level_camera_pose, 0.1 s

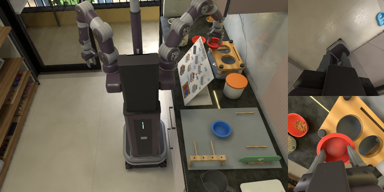R 495 1078 1413, 8 99 9, 76 0 -65, 72. L -441 1150 1288, 0 100 0, 75 0 67, 36. Base. Camera 1260, -3 77 64, 100 4 0
R624769603508599509576500435072 L390787572500600500575500567036 B500500500

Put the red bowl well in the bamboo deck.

R633773603508599509577500437078 L390787572500600500574500567036
